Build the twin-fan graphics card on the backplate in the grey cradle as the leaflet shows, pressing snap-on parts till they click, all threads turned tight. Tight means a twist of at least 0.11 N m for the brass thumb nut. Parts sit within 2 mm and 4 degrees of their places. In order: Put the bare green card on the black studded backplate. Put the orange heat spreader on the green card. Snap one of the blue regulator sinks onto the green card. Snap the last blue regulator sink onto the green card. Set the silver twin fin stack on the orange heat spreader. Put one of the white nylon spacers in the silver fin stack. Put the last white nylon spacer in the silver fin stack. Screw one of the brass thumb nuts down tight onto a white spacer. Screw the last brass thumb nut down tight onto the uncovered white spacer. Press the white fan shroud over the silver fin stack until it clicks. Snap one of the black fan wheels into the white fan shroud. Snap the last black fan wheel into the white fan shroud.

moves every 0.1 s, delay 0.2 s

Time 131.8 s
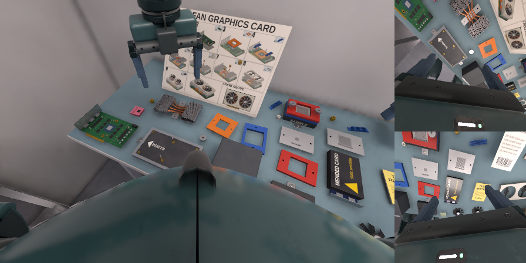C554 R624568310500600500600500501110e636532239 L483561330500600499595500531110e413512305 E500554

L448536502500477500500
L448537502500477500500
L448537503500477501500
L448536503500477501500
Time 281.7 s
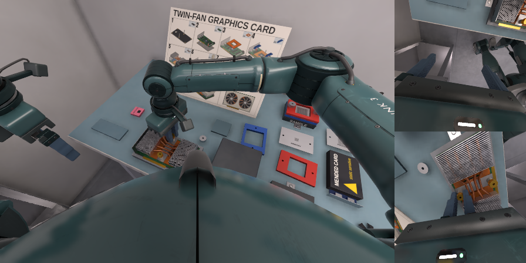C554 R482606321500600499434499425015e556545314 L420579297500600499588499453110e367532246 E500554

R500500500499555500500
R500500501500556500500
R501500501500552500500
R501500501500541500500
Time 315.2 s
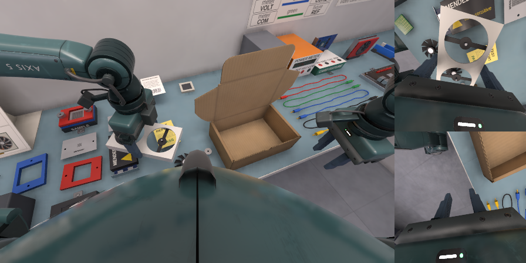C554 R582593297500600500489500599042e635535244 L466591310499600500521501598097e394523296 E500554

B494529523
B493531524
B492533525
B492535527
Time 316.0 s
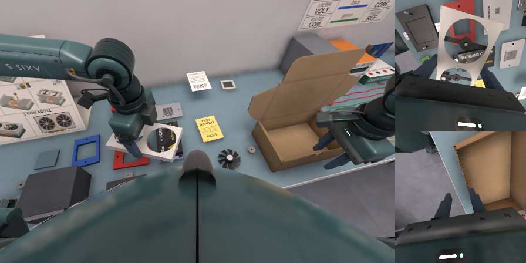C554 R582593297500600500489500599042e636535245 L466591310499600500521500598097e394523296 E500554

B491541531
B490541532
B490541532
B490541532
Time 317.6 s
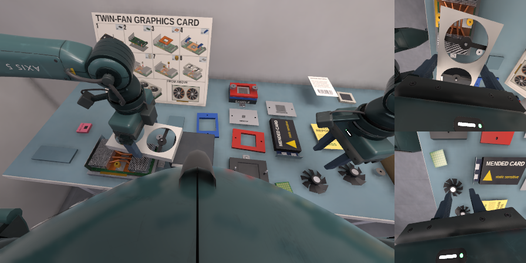C554 R582593297500600500489500599042e636535244 L466591310499600500521500598097e394523296 E500554

B495520516
B496518513
B497515511
B498512509
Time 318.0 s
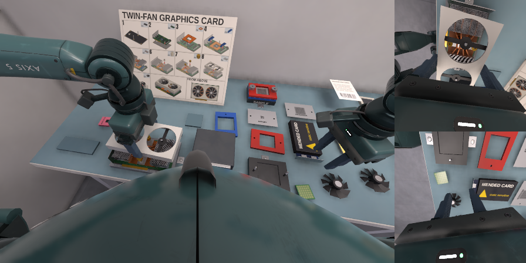C554 R582593297500600500489500599042e636535244 L466591310500600500521500598097e394523296 E500554

B498508507
B499505504
hold
hold
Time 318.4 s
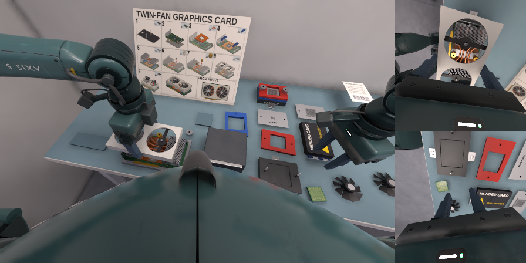C554 R582593297500600500489500599042e636535244 L466591310499600500521501598097e394523296 E500554

hold
R500500500
hold
hold
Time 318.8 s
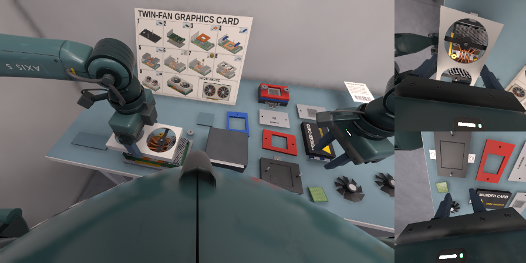C554 R582593297500600500489500599042e635535244 L466591310499600500521501598097e394523296 E500554

R508501499500501500500 L506512506
R518503497500503500500 L511524512500500499500
R535506494500505500500 L511526511
R549508492500507500500 L507518507
R560509490500509500500 L503508503
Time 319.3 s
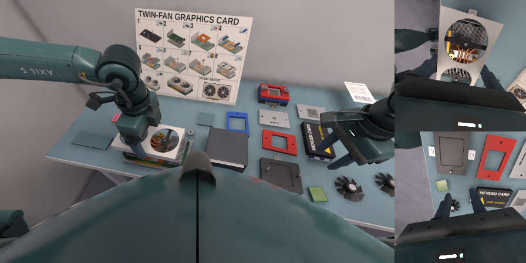C554 R585593296500600500491500600042e636534241 L468596312500600499521501598097e397525299 E500554

R564510490500509500500
R565511490500509500500e494493467
R565511489500510499500
R563512490500510499500 L500500500
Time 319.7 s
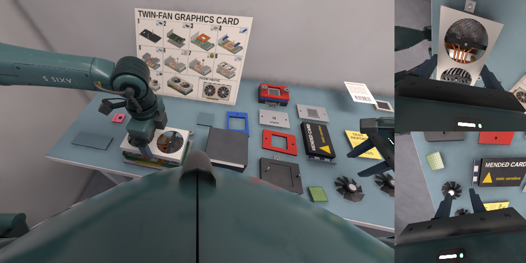C554 R608597293499600500502500600042e635529224 L470601314500600500521500598097e399528300 E500554

R558513490500509499500
R545515493500506500500
R530516495500504500500
R516513498
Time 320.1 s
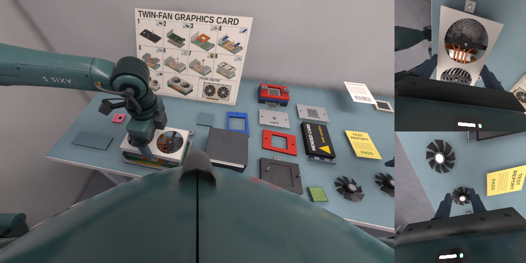C554 R634602288499600500516500599042e633527216 L470601314500600500521500598097e399528300 E500554

R506508499500501499500
hold
R500501500
hold
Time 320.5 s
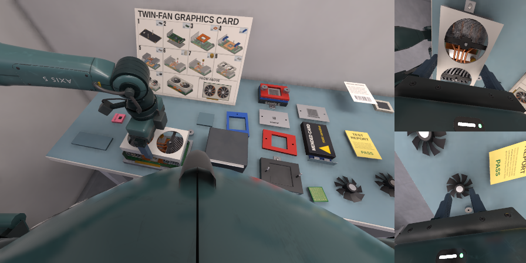C554 R642607287499600500520500598042e633527217 L470601314500600500521500598097e399528300 E500554

hold
L500501500499499500500
L500503500
L500505499499498500500
L499506499
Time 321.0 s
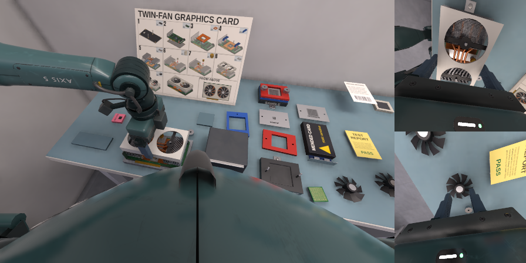C554 R643608287500600500520500598042e633527218 L470601314500600499521501598097e399528300 E500554

L500506500
L500506501
L500506500
L500506500
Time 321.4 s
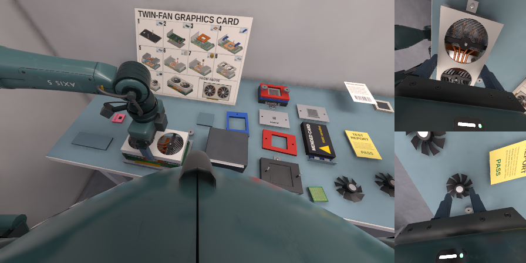C554 R643608287500600500520500598042e633527218 L470604314500600498519502598097e399530301 E500554

L500506500
L500505500
hold
L500502500499500500500
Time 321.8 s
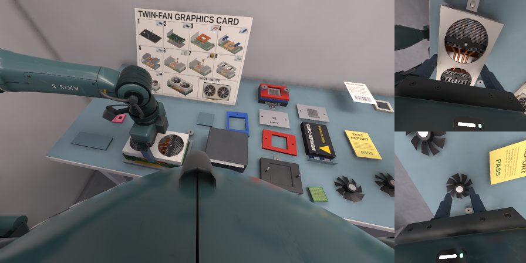C554 R643608287500600500520500598042e633527218 L470606314500600499520501598097e399531301 E500554

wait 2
L500506500
L500510500
L500513500
L500515500
L500516500
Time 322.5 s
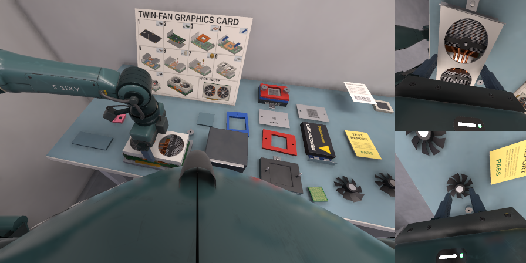C554 R643608287500600500520500598042e633527218 L470607314500600499520501598097e399531301 E500554

hold
L500517500
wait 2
L500512500
L500507500
L500504500
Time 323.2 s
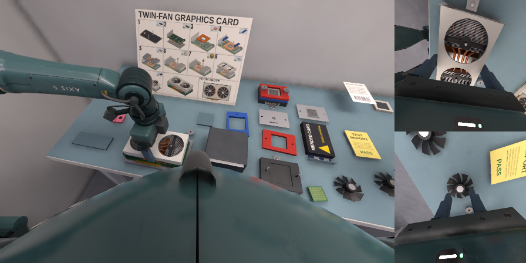C554 R643608287500600500520500598042e633527218 L470607315500600499520501598097e399532302 E500554

L500501500
L500500500
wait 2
L500499500
hold
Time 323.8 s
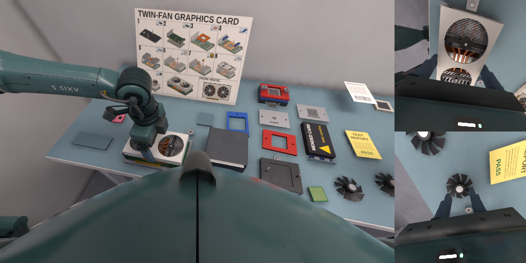C554 R643607287500600500520500598042e633527217 L470607314500600499520501598097e399531301 E500554

hold
L500499500499500500511
hold
hold
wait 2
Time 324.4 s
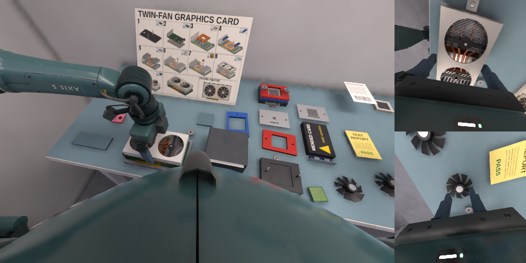C554 R643608287500600500520500598042e633527217 L470606314500600498520502598108e399531301 E500554

hold
R499504500
R498509500
R498513500500500501500
R498515500
R499513499
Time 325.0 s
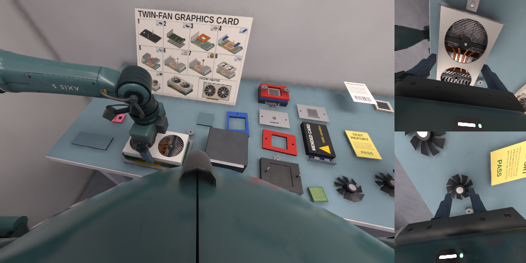C554 R642609287500600500520500598042e633527218 L470606314500600498520502598108e399531301 E500554

R499509500
R500504500
hold
hold
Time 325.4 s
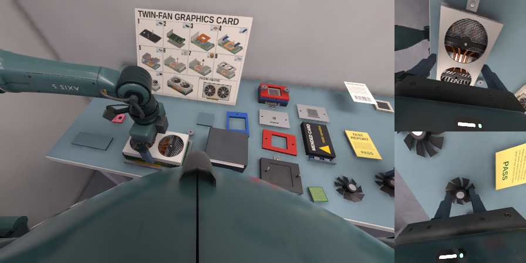C554 R642614287499600500520500598042e634528220 L470606314500600498520502598108e399531301 E500554

R500500500500500500460
R500500500500500500460
R500500500500500500460
hold
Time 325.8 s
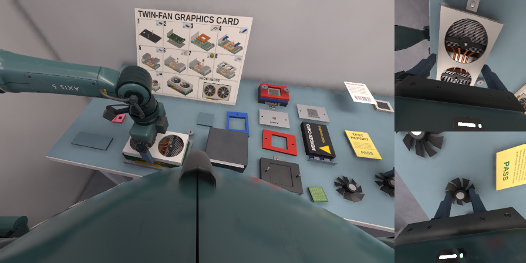C554 R642615287499600500520500598040e634528220 L470606314500600498520502598108e399531301 E500554

hold
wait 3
R500494500 L500494500
R499487500 L499487500
R497476501e498500491 L495477501e493485494
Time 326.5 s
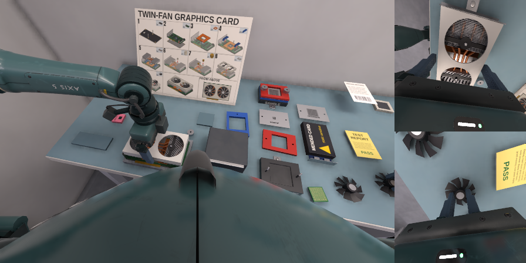C554 R642615287499600500520500598026e634528220 L470606314500600498520502598108e399531301 E500554

R492469502e497500488 L490470503
R480469504 L478470508
R465475506 L466476513
R451482508 L454486518
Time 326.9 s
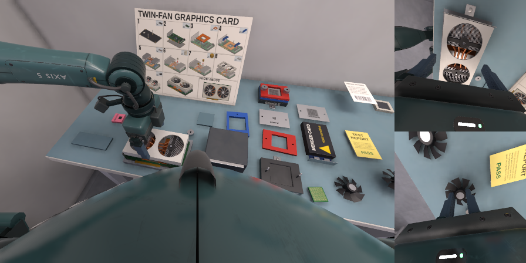C554 R640606287499600500520500598026e633527217 L468598314500600498520502598108e397526299 E500554

R442489509 L447495521501500500500
R437493510 L442502522
R436493510 L442506522e477505470
R436493510 L442508522e482504474
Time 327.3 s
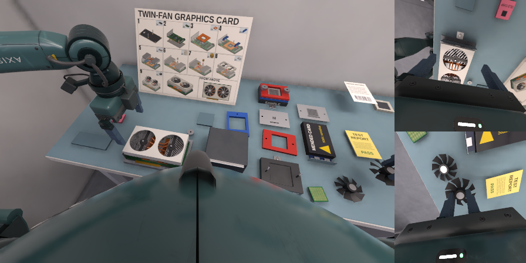C554 R622598290500600500520500598026e633527218 L450591321501600498520501598108e385525287 E500554

R436493510 L442508523
R436494510 L443508522
R435493510500501501500 L446509521
R435493510 L455509518
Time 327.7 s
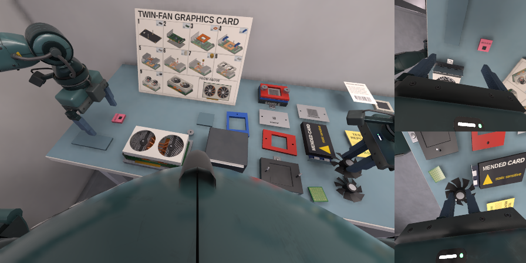C554 R596595294500600499520501598026e636531232 L426594330501600499520501598108e377528276 E500554

R436493510e485516572 L466508514501500501500
R436494510 L480505508
R436494510 L491503504
R435496510 L497501501
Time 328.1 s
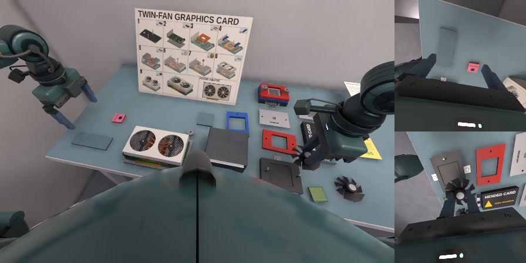C554 R569592298499600499520501598026e633539259 L407597337500600499520501598108e374530272 E500554

R436497510 Le500497500
R435498510
R435499509
R435501509
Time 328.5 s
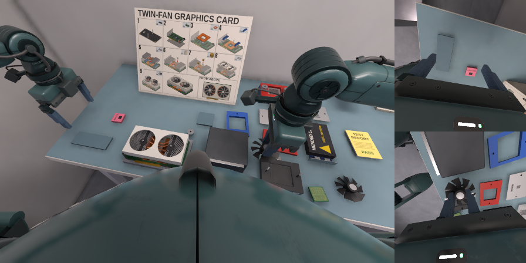C554 R543590302500600499521501598026e616543289 L405598338500600499520501598108e374530272 E500554

R435501510
R435501510
R436502509500500500500
R438506509
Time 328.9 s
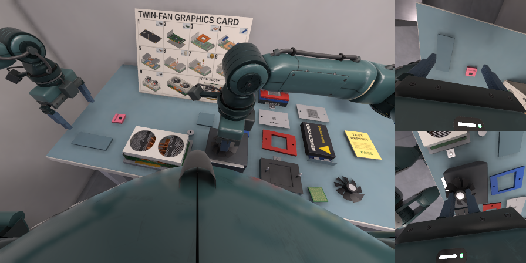C554 R516591306500600499521501598026e590546307 L405599338500600500520501598108e374530272 E500554

R443511509
R455514508
R467515506
R482511503
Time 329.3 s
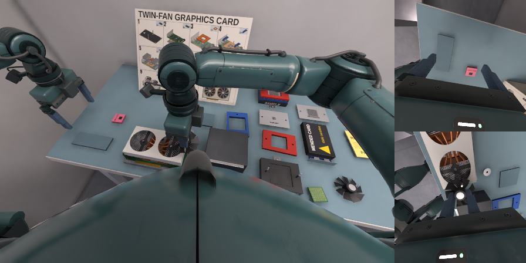C554 R491593310501600499521501598026e565547314 L405599338500600500520500598108e374530272 E500554

R493507501e494500500
R498503501
hold
hold
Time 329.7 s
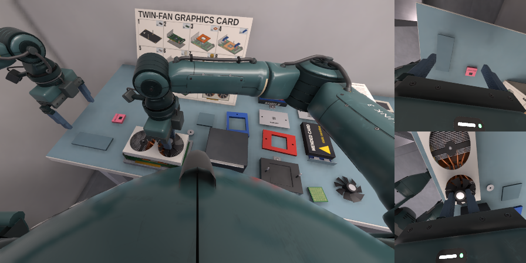C554 R482597311500600499521501598026e556549314 L405598338500600500520500598108e374530272 E500554

hold
R501500500
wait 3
R500501500
R501503501
R501505501
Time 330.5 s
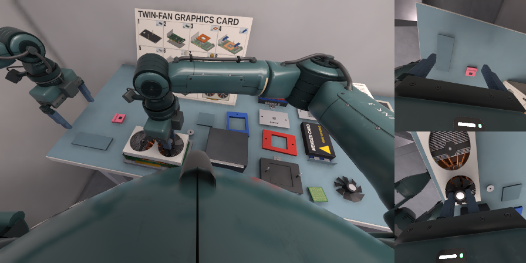C554 R482598312500600499521501598026e556548314 L405598338500600500520500598108e374530272 E500554

R501506501
R500506500
R500506500
R500506500
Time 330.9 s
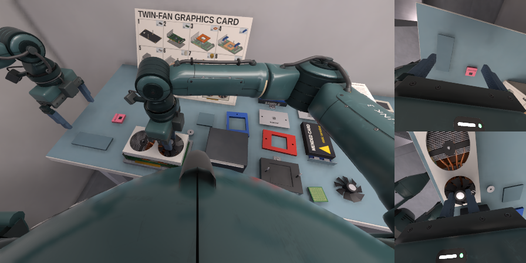C554 R482600312500600499521501598026e556549314 L405598338500600500520500598108e374530272 E500554

R500506500
R500505500
hold
R501503500500500500500
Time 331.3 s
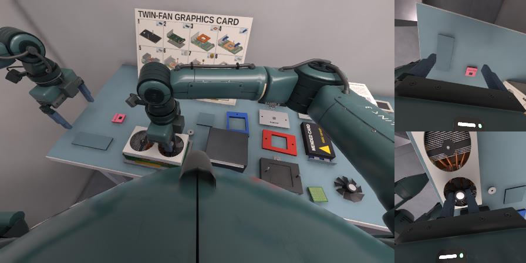C554 R482602312500600499521501598026e557550313 L405598338500600500520500598108e374530272 E500554

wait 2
R500506500
R500509500
R500512500
R501515500
R501517500
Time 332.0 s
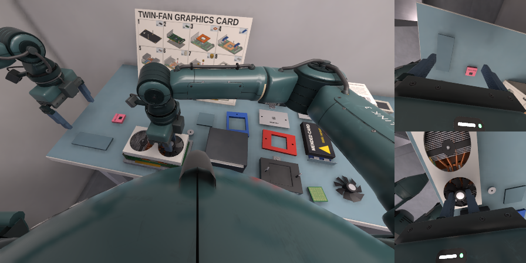C554 R482602312500600499521501598026e556550314 L405598338500600500520500598108e374530272 E500554

hold
R501517500
hold
hold
